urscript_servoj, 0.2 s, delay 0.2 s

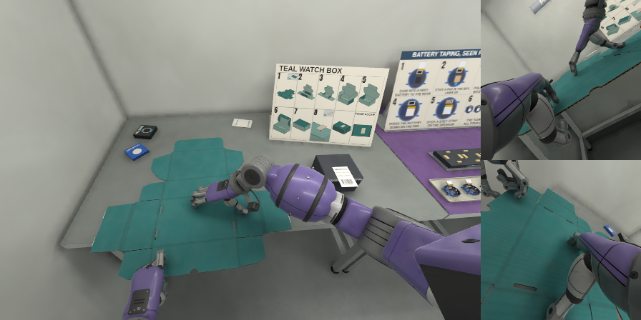R joints 42 31 -46 95 57 -59 -28, 438 -58 847, 1 1 -100, 43 90 1, 96, tips 15 -37 106, 21 129 107, 4 132 107, -13 131 104. L joints -26 9 -11 121 -18 -11 19, 311 117 843, 53 -10 -84, -83 15 -54, 22, tips 16 -21 106, 17 -73 107, 6 -44 74, -10 -40 66. Torso joints 511. Base. Head -17 46. Camera 112 -24 1407, 67 -21 -72, -29 -96 0
servoj([0.7250, 0.5402, -0.7978, 1.6531, 0.9922, -1.0301, -0.4817]) # right
rq_move(0) # right
set_thumb([0.015, -0.037, 0.106]) # right
set_index([0.021, 0.129, 0.107]) # right
set_middle([0.004, 0.132, 0.107]) # right
set_ring([-0.013, 0.131, 0.104]) # right
servoj([-0.4459, 0.1484, -0.1907, 2.1093, -0.3164, -0.1997, 0.3282]) # left
rq_move(197) # left
set_thumb([0.016, -0.021, 0.106]) # left
set_index([0.017, -0.073, 0.107]) # left
set_middle([0.006, -0.044, 0.074]) # left
set_ring([-0.010, -0.040, 0.066]) # left
set_torso([0.511])
set_base([0.000, 0.000, 0.0000])
set_head([-0.2992, 0.7997])

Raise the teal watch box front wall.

servoj([0.7299, 0.5325, -0.8055, 1.6399, 0.9860, -1.0386, -0.4791]) # right
set_thumb([0.015, -0.036, 0.107]) # right
set_index([0.022, 0.129, 0.107]) # right
set_middle([0.004, 0.129, 0.110]) # right
servoj([-0.3716, 0.1506, -0.2038, 2.0776, -0.3033, -0.2317, 0.3285]) # left
set_index([0.016, -0.072, 0.107]) # left
set_base([0.000, 0.000, 0.0001])
